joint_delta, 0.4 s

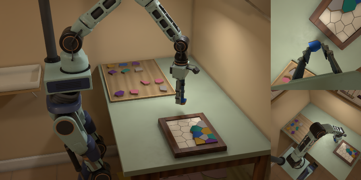R joints 8 44 -13 98 14 39 6, 523 -156 90, 0 0 -100, -56 -83 0, 46. Torso joints 412. Base. Camera 39 -1551 907, 16 87 -47, 98 -20 -3

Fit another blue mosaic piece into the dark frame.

R599563478386516552489495 B500500500
